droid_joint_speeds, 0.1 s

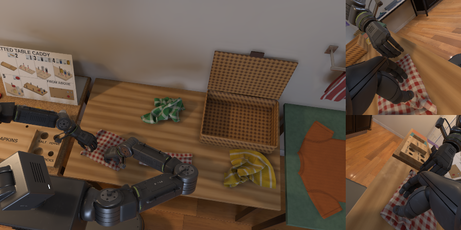R joints 54 55 -88 121 81 -44 -21, 325 -89 75, -20 3 -98, 15 99 0, 27, tips 13 20 105, 18 59 105, 3 59 105, -11 60 102, -23 61 91. L joints 89 33 -126 105 123 -30 -54, 374 47 79, -16 3 -99, 15 99 0, 27, tips 13 -19 105, 18 -59 105, 3 -59 105, -10 -59 102, -23 -61 91. Torso joints 765. Base. Camera -51 -435 1420, 45 6 -89, 15 -99 1

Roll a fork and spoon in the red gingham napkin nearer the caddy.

[0.00, 0.00, 0.00, 0.00, 0.00, 0.00, 0.00, 0.67, 0.000, 0.000, 0.000, 0.000, 0.000, 0.000, 0.000, 0.000, 0.000, 0.000, 0.000, 0.000, 0.000, 0.000, 0.000, 0.01, 0.02, -0.03, 0.06, -0.06, 0.09, 0.03, 0.66, 0.000, 0.000, 0.000, 0.000, 0.000, 0.000, 0.000, 0.000, 0.000, 0.000, 0.000, 0.000, 0.000, 0.000, 0.000, 0.000, 0.000, 0.000, 0.00]
